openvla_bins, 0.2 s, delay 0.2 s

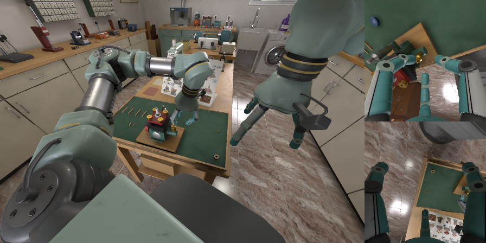R 201 22 322, 0 72 70, -84 -38 39, 142, tips 0 -82 147, 71 41 147, -71 41 147. L -3 -7 538, -20 63 75, 93 36 -6, 41, tips 0 29 146, 25 -14 146, -25 -14 147. Base. Head 33 44. Camera 534, 0 -71 -70

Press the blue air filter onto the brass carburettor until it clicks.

127 128 128 128 128 128 255 128 128 128 128 128 128 128 128 128 112 98 142 125 132 127 78 128 128 128 128 128 128 128 128 128 128 128 128 128 128
